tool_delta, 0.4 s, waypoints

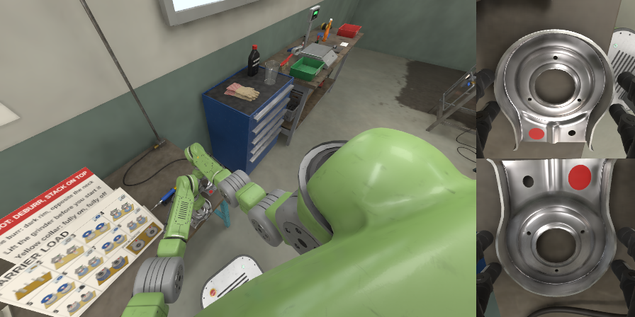R -195 832 469, 0 100 -1, -61 0 -79, 120, tips 18 -68 147, 18 68 147, -18 67 147, -18 -67 147. L -202 833 304, 0 100 -1, 83 0 -56, 118, tips 19 67 147, 18 -67 147, -18 -67 147, -18 67 147. Base. Camera 859, 0 80 60, 100 0 0

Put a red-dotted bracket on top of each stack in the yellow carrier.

R500500508501499499493t500505500i500499499m500498500r500503500 L500500506500500500496t500496500i500499500m500500500r500499500 B500500500
